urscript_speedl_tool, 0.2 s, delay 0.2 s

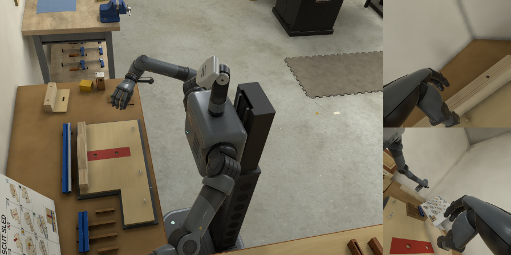R -227 1244 1299, -23 74 -63, -24 -67 -70, 46, tips 16 15 123, 26 77 124, 6 78 124, -15 78 121. L -206 1345 278, 0 100 -4, -9 4 99, 66, tips 17 -6 124, 27 -88 125, 6 -88 125, -16 -89 121. Base. Camera 1454, 6 72 69, 100 -8 0

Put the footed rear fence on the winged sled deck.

speedl(in_tool([0.000, 0.000, 0.000, 0.00, 0.00, 0.00]), a=5) # right
rq_move(133) # right
set_thumb([0.000, 0.000, 0.000]) # right
set_index([0.000, 0.000, 0.000]) # right
set_middle([0.000, 0.000, 0.000]) # right
set_ring([0.000, 0.000, 0.000]) # right
speedl(in_tool([0.000, 0.000, 0.000, 0.00, 0.00, 0.00]), a=5) # left
rq_move(80) # left
set_thumb([0.000, 0.000, 0.000]) # left
set_index([0.000, 0.000, 0.000]) # left
set_middle([0.000, 0.000, 0.000]) # left
set_ring([0.000, 0.000, 0.000]) # left
set_base([0.000, 0.000, 0.00])
